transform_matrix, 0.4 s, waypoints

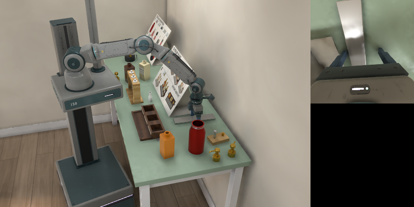R 427 549 15, 0 0 -100, 96 -27 0, 98. Base. Camera 1642 -284 1077, -76 36 -55, 44 90 -1
matrix: 0.272 0.962 0.000 0.427 0.962 -0.272 0.001 0.549 0.001 0.000 -1.000 0.015; gripper: 0.098
base: 0.000 0.000 0.000

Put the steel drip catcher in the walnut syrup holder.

matrix: 0.273 0.962 0.000 0.428 0.962 -0.273 0.002 0.548 0.002 0.000 -1.000 0.014; gripper: 0.058
base: 0.000 0.000 -0.001
